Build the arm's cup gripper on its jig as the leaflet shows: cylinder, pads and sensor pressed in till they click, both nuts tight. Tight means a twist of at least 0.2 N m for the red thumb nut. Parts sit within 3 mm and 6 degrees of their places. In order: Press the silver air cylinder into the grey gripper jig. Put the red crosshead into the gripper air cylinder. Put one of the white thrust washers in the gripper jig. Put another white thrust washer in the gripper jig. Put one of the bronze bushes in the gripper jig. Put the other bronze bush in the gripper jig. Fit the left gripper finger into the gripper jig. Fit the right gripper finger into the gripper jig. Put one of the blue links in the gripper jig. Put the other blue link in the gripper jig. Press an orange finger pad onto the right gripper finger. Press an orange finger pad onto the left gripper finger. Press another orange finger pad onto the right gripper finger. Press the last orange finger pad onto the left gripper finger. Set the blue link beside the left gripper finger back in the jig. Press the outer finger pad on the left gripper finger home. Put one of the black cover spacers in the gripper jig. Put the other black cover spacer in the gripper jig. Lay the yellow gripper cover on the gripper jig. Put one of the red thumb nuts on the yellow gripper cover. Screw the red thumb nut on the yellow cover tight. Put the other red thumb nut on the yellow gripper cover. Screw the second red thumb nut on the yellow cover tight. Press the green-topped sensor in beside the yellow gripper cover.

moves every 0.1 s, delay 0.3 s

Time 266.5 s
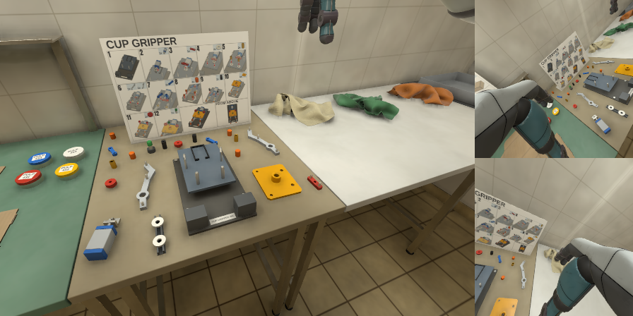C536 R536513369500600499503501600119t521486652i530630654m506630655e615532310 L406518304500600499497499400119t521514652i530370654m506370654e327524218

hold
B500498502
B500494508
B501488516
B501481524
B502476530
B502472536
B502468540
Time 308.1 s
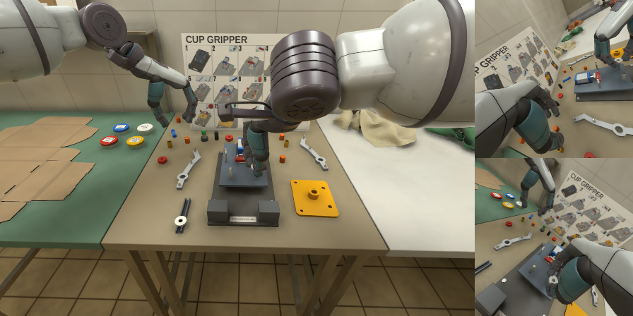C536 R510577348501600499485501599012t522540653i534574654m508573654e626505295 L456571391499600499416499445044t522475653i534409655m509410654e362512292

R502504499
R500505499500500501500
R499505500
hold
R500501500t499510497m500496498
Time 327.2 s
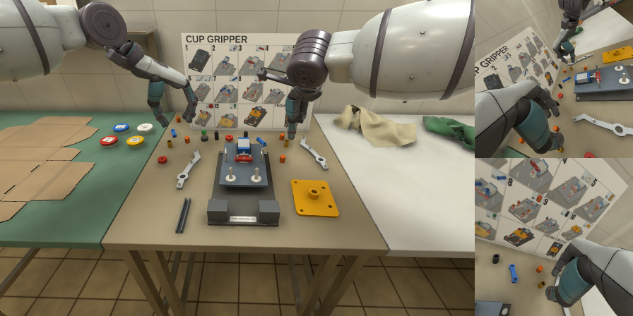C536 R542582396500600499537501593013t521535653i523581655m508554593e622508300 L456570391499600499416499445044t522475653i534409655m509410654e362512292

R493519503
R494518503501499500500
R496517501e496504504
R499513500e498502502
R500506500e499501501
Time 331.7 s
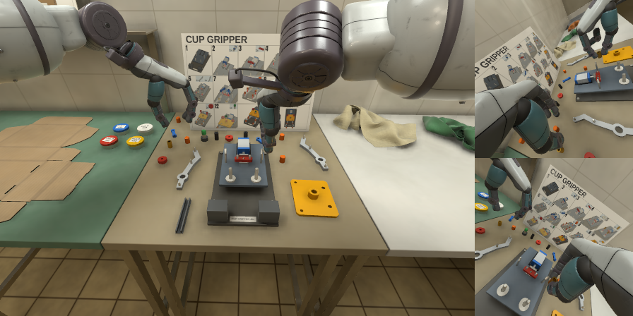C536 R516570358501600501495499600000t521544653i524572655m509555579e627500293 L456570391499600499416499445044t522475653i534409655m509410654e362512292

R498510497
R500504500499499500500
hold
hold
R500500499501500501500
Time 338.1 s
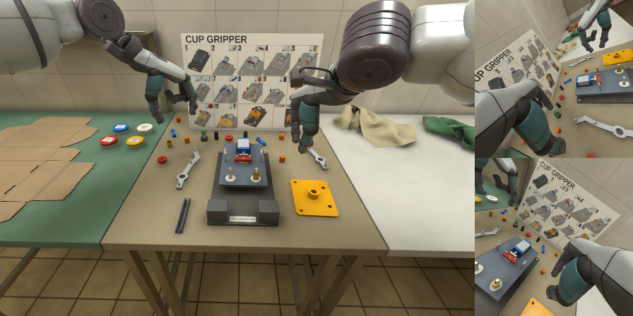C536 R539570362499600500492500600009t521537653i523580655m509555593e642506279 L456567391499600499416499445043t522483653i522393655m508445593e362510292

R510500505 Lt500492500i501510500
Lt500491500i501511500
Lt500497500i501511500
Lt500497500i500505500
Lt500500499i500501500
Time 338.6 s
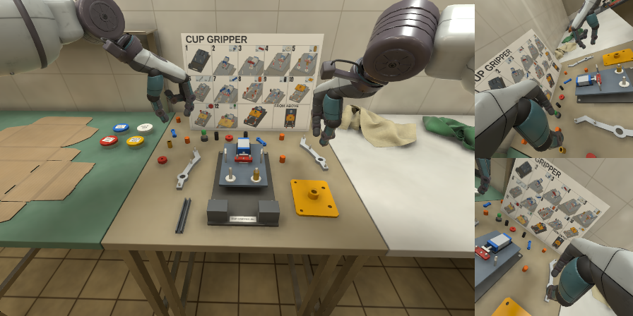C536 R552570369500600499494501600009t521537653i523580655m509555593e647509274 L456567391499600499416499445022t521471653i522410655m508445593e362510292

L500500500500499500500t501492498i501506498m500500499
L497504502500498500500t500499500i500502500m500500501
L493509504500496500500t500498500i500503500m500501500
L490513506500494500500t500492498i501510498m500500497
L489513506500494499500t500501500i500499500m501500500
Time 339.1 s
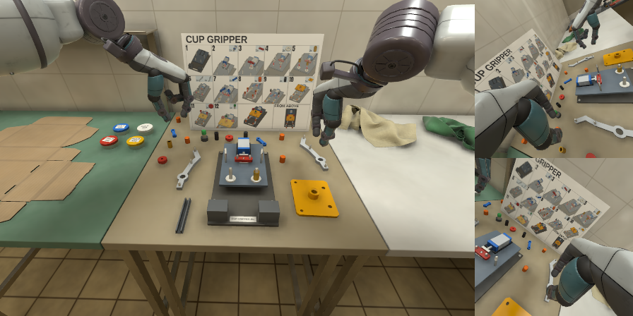C536 R551570369500600499494501600009t521537653i523580655m509555593e647509274 L456567392499600499417499444010t522463652i524420654m508445592e362510292

L489513506501494500500t499503501m500500501
L489513506501494500500
L490513507500494500500
L489514507500493500500t500501500
L490513507500493500500
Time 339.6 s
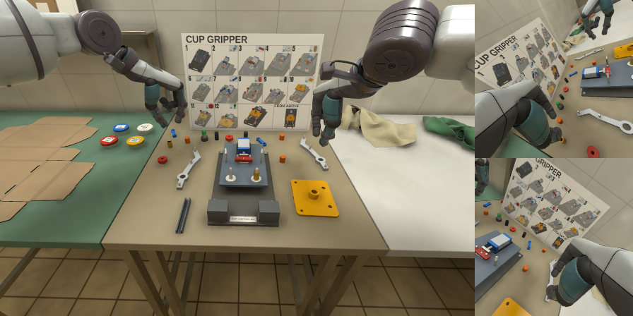C536 R551570369500600499494501600009t521537653i523580655m509555593e647509274 L451574395499600500423499436011t521464653i523420654m509446592e361512291

L489513506501494500500
L490512505501495500500
L492510505500496500500
L496506503500497500500
hold
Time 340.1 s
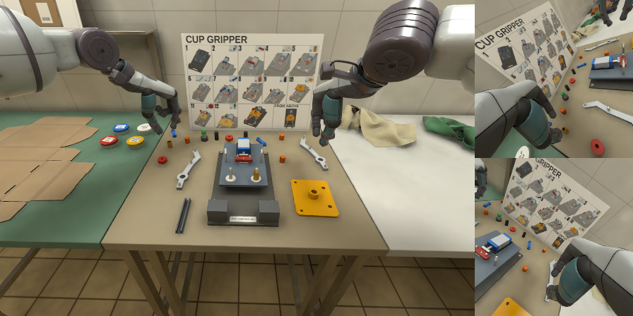C536 R551570369500600499494501600009t521537653i523580655m509555593e647509274 L445581398500600500431500427012t521465653i523419654m508446593e359513290

hold
hold
L502506498
L504513496e500506502
L505518495e499507501
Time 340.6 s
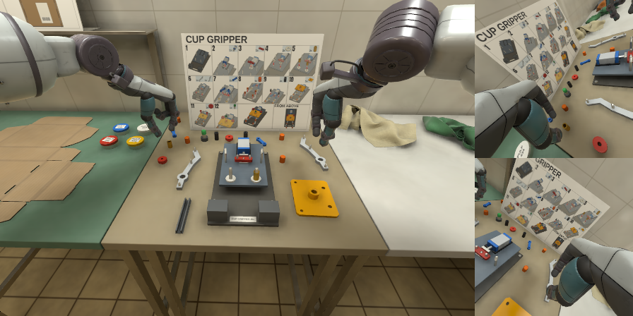C536 R551570369500600499494501600009t521537653i523580655m509555593e647509274 L443583399500600500434500425012t521465653i523419654m508446593e359514290

L504519496500500501500e500506502
L502517498
L501513499
L500507500
hold
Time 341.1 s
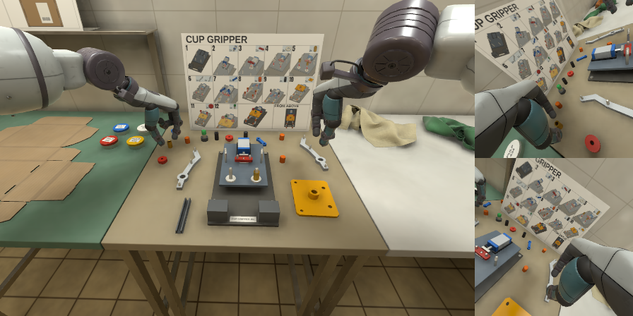C536 R551570369500600499494501600009t521537653i523580655m509555593e647509274 L445591397499600500434499425012t521465653i523419654m508446593e359516290

hold
Lt500499500
Lt500495500i500503500
hold
Lt500496500i500504500
Lt500496500i500504500
Lt500496500
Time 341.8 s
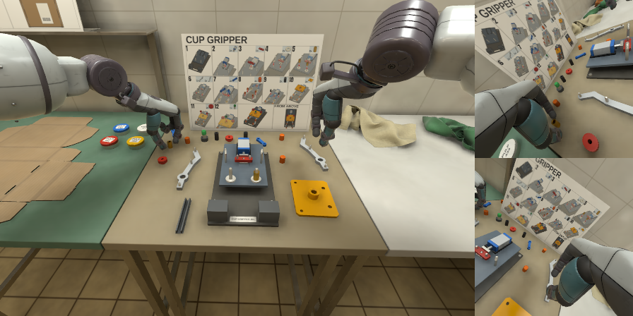C536 R551570369500600499494501600009t521537653i523580655m509555593e647509274 L445593397499600500434499425011t521464653i523419655m508446593e359517291

Lt500496500i500504500
Lt500496500i500504500
Lt500496500i501504500
Lt500498499i500502499
Lt501495498i501505498m500500497
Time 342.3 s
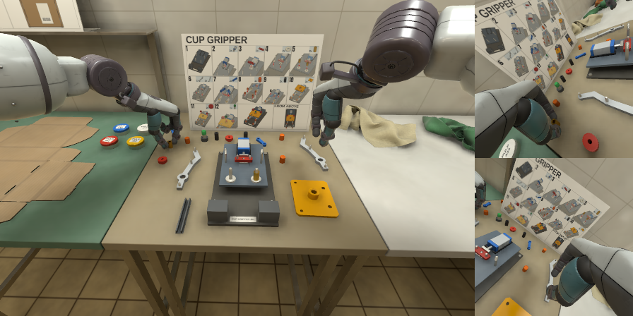C536 R551570369500600499494501600009t521537653i523580655m509555593e647509274 L445593397499600500434499425001t521457653i524425655m508446593e359517291

Lt501492497i501508497m500501496
Lm500500496
Lt501492498m500500496
Lm500500496
Lm500500496
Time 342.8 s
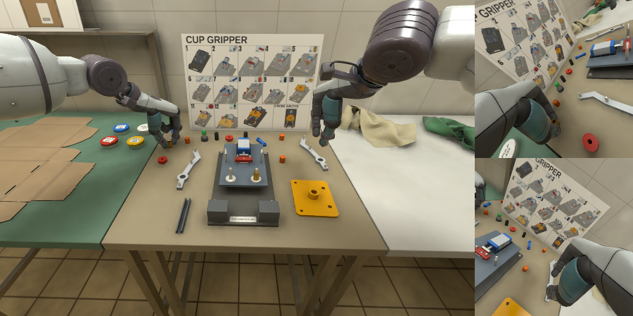C536 R551570369500600499494501600009t521537653i523580655m509555593e647509274 L445593397499600500434499425000t521456653i524427654m508446590e359517291

Lm500500496
hold
L500497500m500500496
L500493500
L500490500
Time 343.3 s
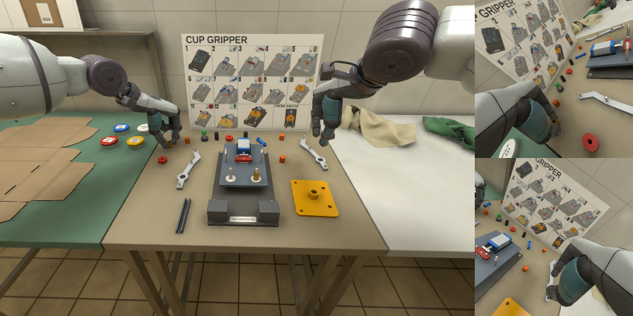C536 R551570369500600499494501600009t521537653i523580655m509555593e647509274 L445593397499600500434499425000t521456653i524427654m509446584e359517291

L500488499m500499498
L500483500
L501478500
L503468497500499500500
L508461492500498500500
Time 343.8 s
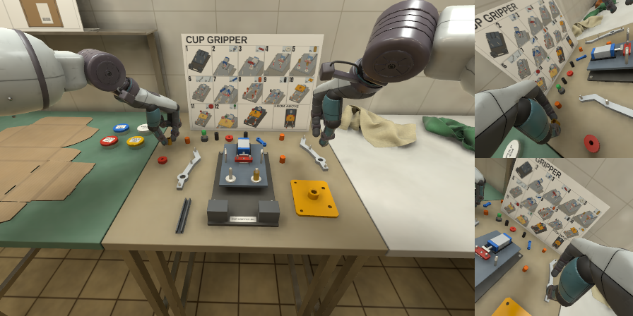C536 R551570369500600499494501600009t521537653i523580655m509555593e647509274 L445590397499600500434499425000t521456653i524427654m509445580e359516290

L518465481500495500500e500482493
L528477471500491500500e501481493
L535489466500489500500e504479495
L538495464500489500500e507479498
L538501463499489501500e509481501
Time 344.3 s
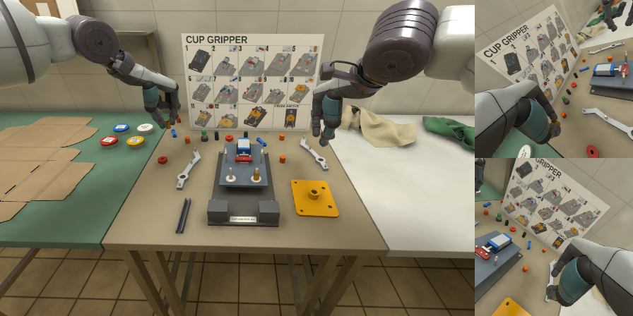C536 R551570369500600499494501600009t521537653i523580655m509555593e647509274 L449573393499600500437500423000t521456653i524427654m509445579e359508287

L538501464499489500500e512482504
L538501464500489500500e515482507
L538499463500489500500e518482509
L538499463499489500500e522480511
L537500463499489500500e526481513
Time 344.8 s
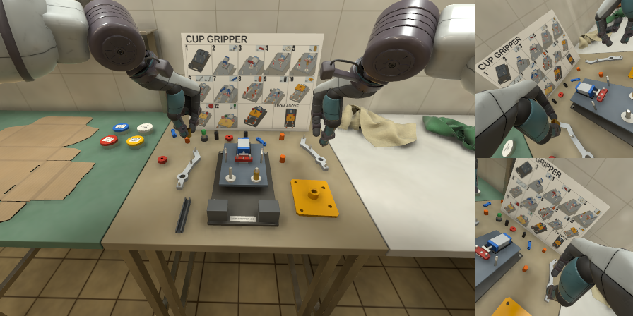C536 R551570368500600499494501600009t521537653i523580655m509555593e647509274 L469570374499600500454499411000t521456653i524427654m509445579e363497287

L536501465500489500500e529482515
L532503469500490500500
L522507480500494500500
L511512490499497500500
L503510497499499500500
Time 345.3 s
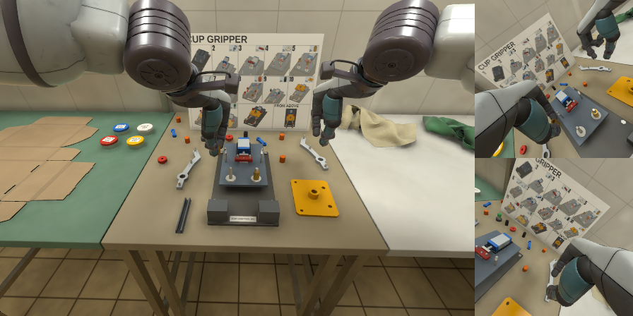C536 R551570368500600499494501600009t521537653i523580655m509555593e647509274 L489570354499600500474500404000t521456653i524427654m509445579e375487293

hold
hold
hold
L500501499502500500500
L499503498504500500500
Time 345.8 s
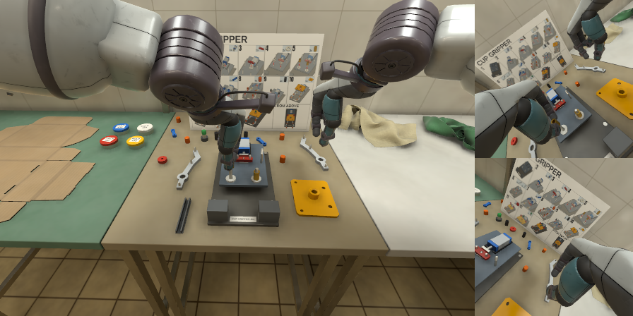C536 R551570368500600499494501600009t521537653i523580655m509555593e647509274 L495574349499600500480500402000t521456653i524427654m509445579e381485297

L499506498
L499507499
L500505500
hold
hold
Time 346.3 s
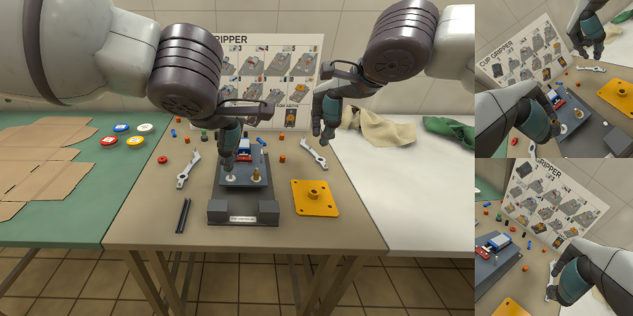C536 R551570369500600499494501600009t521537653i523580655m509555593e647509274 L495575348499600503480503402000t521456653i524427654m509445579e381486297

hold
L500506500e499506503
L500513500e496518508
L500515501e495522509
L500512500e496519507
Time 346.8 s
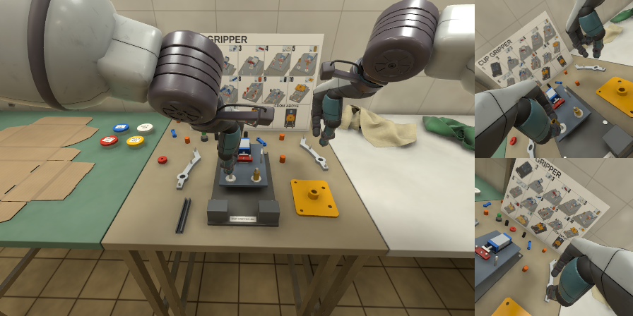C536 R551570369500600499494501600009t521537653i523580655m509555593e647509274 L495576348499600503480503402000t521455653i524427654m509445579e381486297

L500507500
hold
hold
Lt503492498m500499500
Lt502494498i501506498
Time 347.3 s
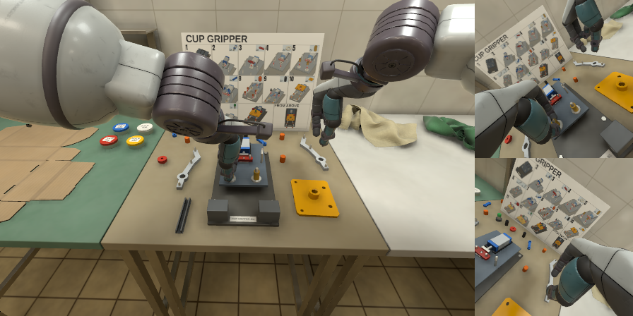C536 R551570368500600499494501600009t521537653i523580655m509555593e647509274 L495582348499600503480503402000t521455653i524427654m509445579e380494300

Lt500498500i500502500m500501500
Lt499500500i500499500m500501500
Lt499501500
Li500499500
Lt500501500i500499500
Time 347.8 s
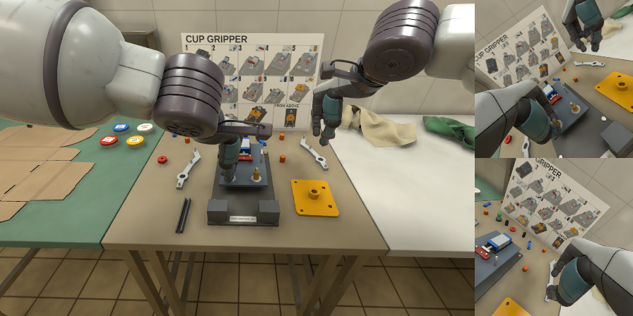C536 R551570368500600499494501600009t521537653i523580655m509555593e647509274 L495582348499600503480503402000t522456653i524426655m509444579e380494301

Lt500503500i499497500
Lt500504500i499497500
Lt500504500m500500502
Lt501503500i500499500m500501508
Li500499500m500500507
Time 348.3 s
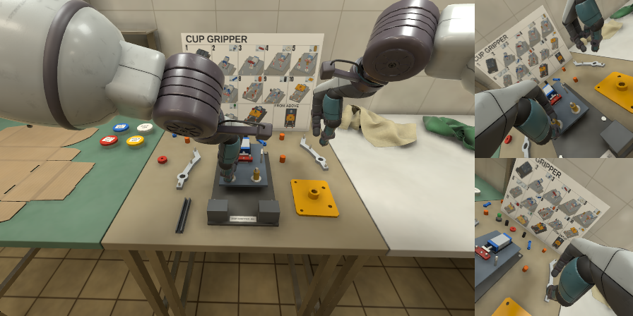C536 R551570368500600499494501600009t521537653i523580655m509555593e647509274 L495582348499600503480503402003t521458653i524424655m509445579e380494301

Lt500502500m500500504
Lt500501500m500500503
Lm500500503
hold
Lm500500503
